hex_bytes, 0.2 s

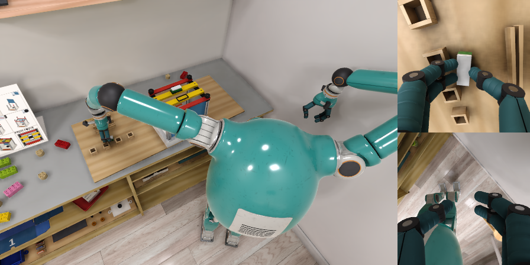R 585 735 683, -1 100 3, 98 1 -21, 31, tips 0 -25 145, 12 23 147, -12 23 147. L -396 964 678, 1 100 -9, -27 9 96, 15, tips 0 16 145, 12 -16 146, -12 -16 147. Base. Camera 1001, 6 79 61, 100 -8 0

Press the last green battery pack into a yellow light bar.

800800800800800800C21800800800800800800800800800800800800800800800FFF80079E7B18008507CB8008517C9800800800
